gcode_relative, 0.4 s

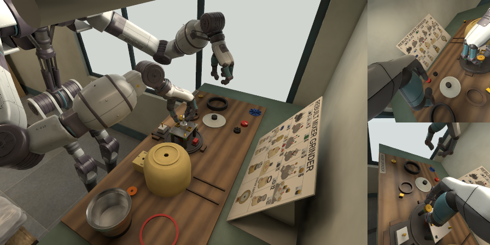R 663 83 110, 0 -1 -100, 67 74 -1, 24, tips 16 36 152, 34 80 154, 8 80 153. L 740 303 196, 0 0 -100, -87 50 1, 13, tips 24 -35 133, 26 -82 136, 9 -55 92. Base. Camera 1026 -507 629, -40 67 -62, 87 50 -2

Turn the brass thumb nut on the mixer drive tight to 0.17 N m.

T1 G91 G1 X0.4 Y-0.4 Z1.0 A0.2 B-0.1 C4.2 S25.7
T1 M100 (thumb) 1.0 -0.5 0.2
T1 M100 (index) -0.2 1.1 0.0
T1 M100 (middle) 0.0 1.0 0.0
T2 G91 G1 X0.0 Y0.0 Z0.0 A0.0 B0.0 C0.0 S13.6
